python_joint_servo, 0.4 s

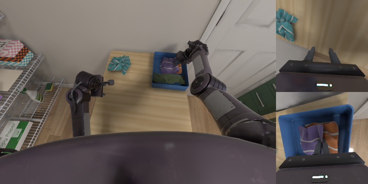R joints 54 7 32 27 -5 -72 -14, 709 -315 799, 25 31 -92, -8 -94 -34, 4. L joints -6 -7 6 118 -33 -92 -68, 468 192 857, 34 -4 -94, -94 4 -34, 48. Torso joints 741. Base. Camera 122 -4 1434, 49 -2 -87, -4 -100 0
right.servo_j([0.941, 0.117, 0.551, 0.467, -0.079, -1.252, -0.253])
right.gripper.move(0.004)
left.servo_j([-0.098, -0.123, 0.109, 2.053, -0.582, -1.606, -1.179])
left.gripper.move(0.048)
torso.move(0.741)
base.move(0.000, 0.000, 0.000)

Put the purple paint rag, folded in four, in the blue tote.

right.servo_j([0.945, 0.119, 0.552, 0.459, -0.079, -1.250, -0.253])
right.gripper.move(0.022)
